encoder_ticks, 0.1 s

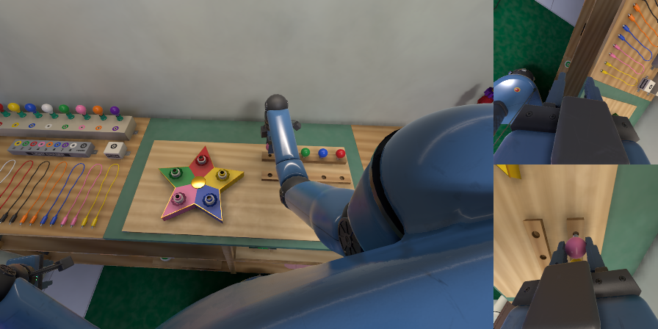R joints 22 28 75 0 -102 -89, 566 -408 873, 0 0 -100, 93 -38 0, 38. L joints 26 -2 129 0 -103 49, 432 389 962, 36 18 -91, 91 -29 31, 39. Torso joints 700. Base. Camera 94 -35 1617, 49 -27 -83, -48 -88 0
2294,2366,2896,2046,885,1031,38,2349,2028,3514,2050,874,2602,39,700,0,0,2048

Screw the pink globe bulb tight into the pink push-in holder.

2268,2361,2980,2047,806,933,28,2349,2029,3513,2051,875,2602,39,701,0,0,2048
